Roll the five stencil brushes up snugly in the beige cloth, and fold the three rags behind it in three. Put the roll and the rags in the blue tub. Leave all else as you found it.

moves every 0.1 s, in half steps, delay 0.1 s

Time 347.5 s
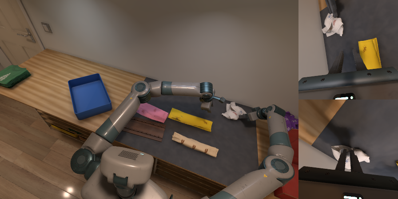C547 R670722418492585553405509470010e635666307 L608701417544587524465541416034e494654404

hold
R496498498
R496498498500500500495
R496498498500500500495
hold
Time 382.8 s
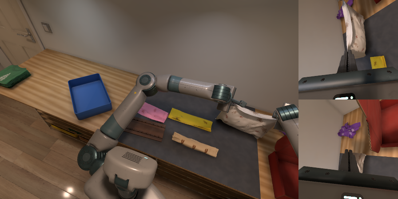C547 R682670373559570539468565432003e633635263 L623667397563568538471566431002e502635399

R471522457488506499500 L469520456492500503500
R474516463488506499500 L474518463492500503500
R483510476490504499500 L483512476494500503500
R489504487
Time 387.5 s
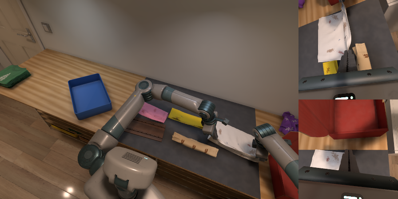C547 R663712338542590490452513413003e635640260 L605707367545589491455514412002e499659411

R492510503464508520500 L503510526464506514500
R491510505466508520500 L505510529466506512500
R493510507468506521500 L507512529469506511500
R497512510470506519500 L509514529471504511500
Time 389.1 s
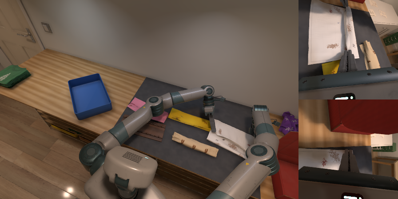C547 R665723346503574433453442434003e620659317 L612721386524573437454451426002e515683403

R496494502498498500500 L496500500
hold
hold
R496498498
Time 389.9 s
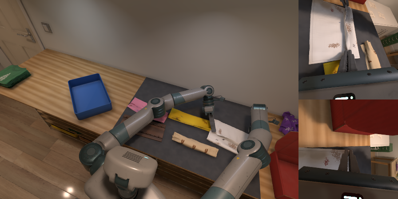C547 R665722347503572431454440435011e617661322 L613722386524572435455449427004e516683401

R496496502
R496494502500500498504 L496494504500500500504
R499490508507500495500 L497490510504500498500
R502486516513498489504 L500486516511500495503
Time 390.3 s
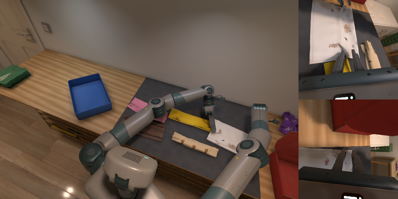C547 R665722348503572431454440435026e616662323 L613722387524572435455449427026e517683400

R505482525520498486500e506476485 L504482521515502494500
R506480533524496484500e510476483 L505478525517502492500
R514474542528498483500e510484481 L511472531523502490500
R518470552532498481504e506482483 L516470538531502489505
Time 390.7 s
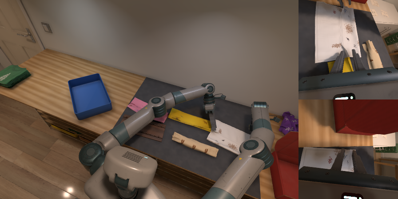C547 R667720351508578438451449429030e617656320 L614719390526575439453455424029e517680400

R522468557535498478500e506478479 L520468540536502486500
R520468555535498478500e505470474 L520468538538502486500
R514474538528498483500 L513476528527502489500
R506484521 L504486515517500494500
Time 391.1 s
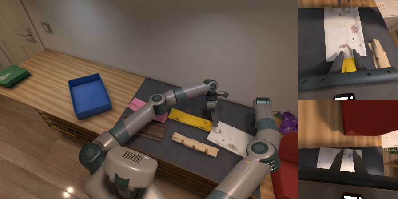C547 R670716360518586453447468421034e619651315 L617715396530583453450472418034e517673399

hold
hold
L496498500
hold
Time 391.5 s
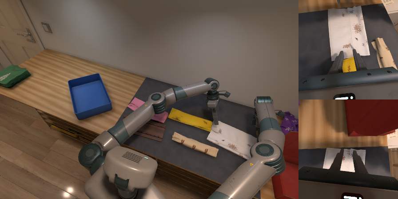C547 R671714363522589459447476419034e620649313 L619714398532586459449480416034e517671400

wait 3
L496498498
R494498497
hold
L494498497
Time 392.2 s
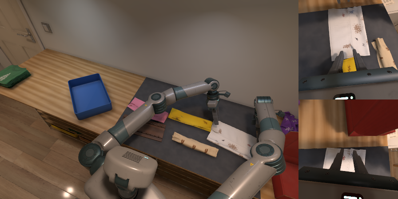C547 R671714363522589459447476419034e620649312 L619713398532586459449480416034e517671400

hold
hold
R503502512508498497500 L503504508506500497500
R509508529517498494500 L510510521515500494500
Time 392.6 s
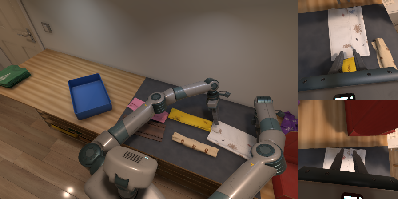C547 R671714363522589460447476419034e620648312 L619713398532586460449480416034e516671400

R515516544523498490500 L519516532521502492500
R518520552527498489500 L522520541523502490500
R520524556527496489500e512528497 L524524543523500490500e516500484
R520524555527496489500 L524528541523500490500e509502487
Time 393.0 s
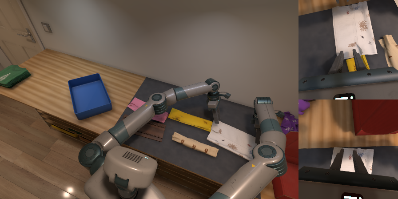C547 R674717370527592471447489416034e621649311 L622716404536588469448491415034e517671399

R516528542 L519528530
R509532527513498495500 L512532519
R506534517 L507534513
R503536512 L503536510502500498500
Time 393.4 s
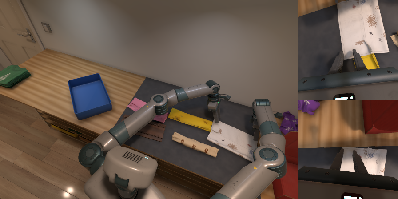C547 R677722377530593481448499415034e623652310 L626722409538589476448499415034e519672397

R501532510 L501534508
R501526508 L500528504
R500516504 L496518502
L496508500
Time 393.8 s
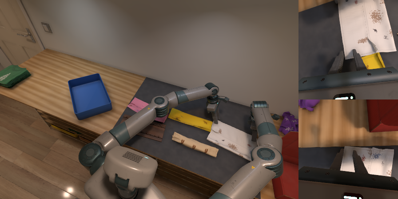C547 R678727378531593482448500415034e623656312 L626727410539589476447500415034e520675397

hold
hold
hold
R496500498500500500494 L494500495500500500494
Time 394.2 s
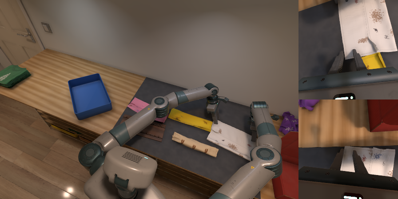C547 R678728378531593482448500415034e623657312 L626728410539589476448500415034e520676396

R495500493500500500490 L493500493500500500487
R493500491 L491500493
R491500491500500500492 L491500493500500500494
R491500489 L491500491
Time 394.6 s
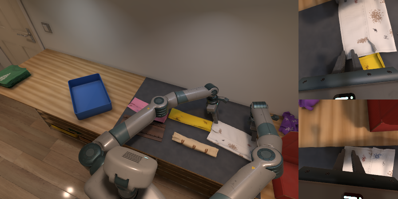C547 R678728378531593482448501414016e623656311 L626728410539589476448500415015e520676397

R491500489498500500494 L491502491500500500495
R491500489 L489500489
R493500491498500500495 L491500489500500500495
R491500489500500500495 L489500489500500500495
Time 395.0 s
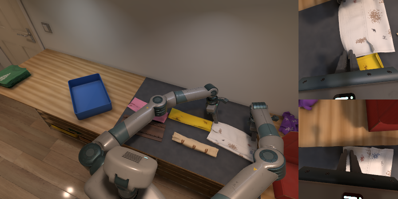C547 R677728377531593482448501414007e624655310 L625728409539589476448500415002e518676399

R491500489 L491500489
L491500491
hold
hold
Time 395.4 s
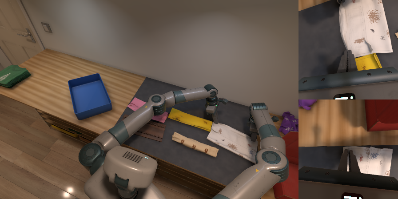C547 R676728376531593482448501414007e625654308 L625728408539589477448501415002e516676401

hold
hold
R497494494504502498500 L494494495504500496500
R495486491509502495500 L493486493511500493500
R491476487513500491500 L491476489515500492500
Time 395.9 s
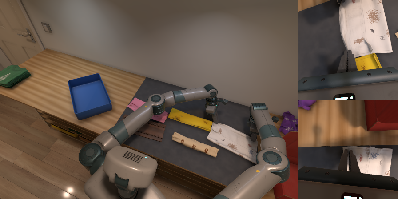C547 R676728376532593483448502415006e625654307 L625728407540589478448502415002e515676401

R489466487517500490500 L487468487517500490500
R488460485517500490500 L488464485517500488500
R486460484519500490500 L486464484517500488500e465474526
R484460478519500488500 L484462478519500488500
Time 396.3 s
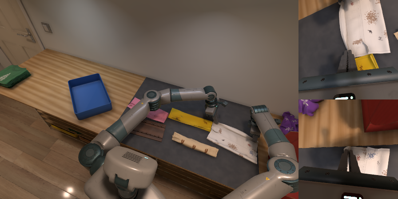C547 R675723373537593491448513415006e629649298 L623723405545588486448513415002e509674407

R481462472522500486500 L481460472522500486500
R478460461524500486500e526488410 L478460461522500486500
R475460457524500484500e527496404 L475460457522502484500
R475462455526500485500e525498404 L473464455524502484500
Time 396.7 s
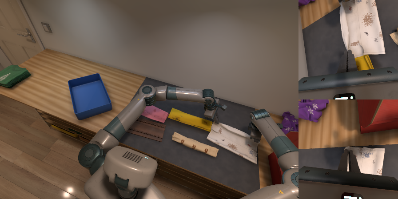C547 R672717369544590503450527418006e632643285 L621717401551586497450527418002e503668411

R473468457524500484500 L473470455524502484500
R472480459524500486500 L473482455522500484500
R474494459521500488500 L475494457522500486500
R476506461521500488500 L474504459520500486500
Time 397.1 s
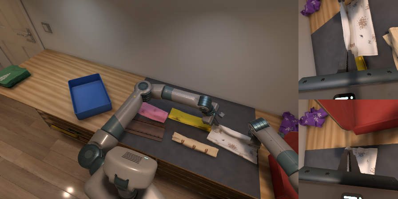C547 R669713362551584515453542422006e635643269 L617713394558581508453542423002e497662414

R476510461521500488500 L476510461519500488500e492486501
R476514463521500488500 L476514463519500488500e496490500
R476514463519500488500 L478514463519500488500e500500500
R476520465517500490500 L478520465517502490500e506510499
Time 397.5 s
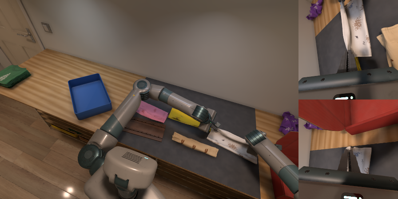C547 R665715356557578525456554428006e638645257 L614715388564575517456554428002e495659414

R477526467515500492500e513540457 L478526465515500492500e508514499
R479530470513500493500e514552461 L479532468513500493500e510518499
R479532470511500493500e514552465 L481532468511500493500e512522497
R483528472511500493500 L483530472511500493500e512522497
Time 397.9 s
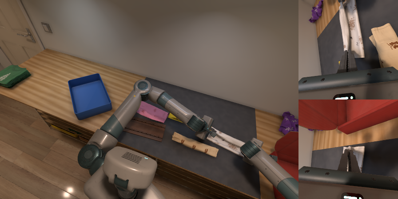C547 R662719350561573531459562433006e640651249 L611719382567570524459562433002e495660414

R484524476509500493500 L484526478511500493500e510522499
R489516487507500495500 L488516485e508516499
R493506493 Le506510499
hold
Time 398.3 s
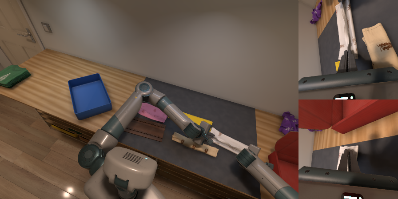C547 R660723347563569535461567436006e641657244 L609723379570566527461567436002e497663414

hold
hold
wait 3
R498498502 L500498502
hold
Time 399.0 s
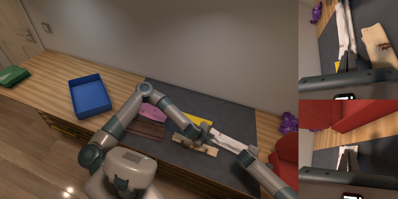C547 R660723347563569535461567437006e641657244 L609724379570566527461567437002e497664414

hold
hold
hold
R496496498500500500504 L496496500500500498507
R496496498500500500514 L494494499500500498515
